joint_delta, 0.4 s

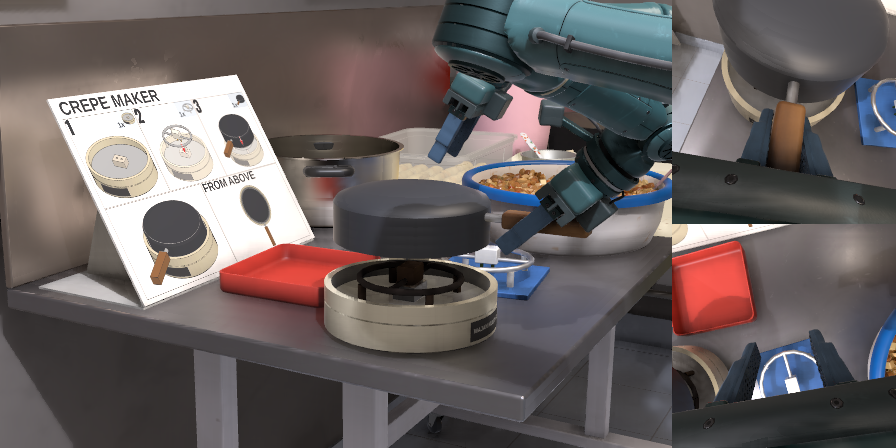R joints 101 72 -96 106 -105 73 -135, 521 -377 941, 47 -6 -88, -14 -99 0, 52. L joints 102 -8 -107 115 50 -91 121, 372 -105 887, 73 -10 -68, -14 -99 0, 24. Torso joints 309. Base. Camera 179 1005 1171, 34 -91 -23, -94 -35 0

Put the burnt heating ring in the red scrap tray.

R498491501514493505523500 L507516500518492496502476 B500500500
